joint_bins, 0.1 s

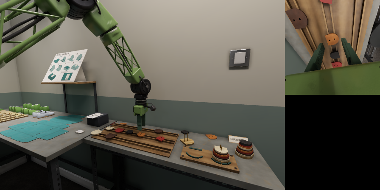R joints -8 42 102 1 36 63, 860 115 64, 0 1 -100, -82 -57 -1, 52. Torso joints 592. Base. Camera 461 -479 357, 56 81 -14, 82 -57 -2

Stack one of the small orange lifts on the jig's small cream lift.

128 128 128 128 128 128 128 128 128 128 128
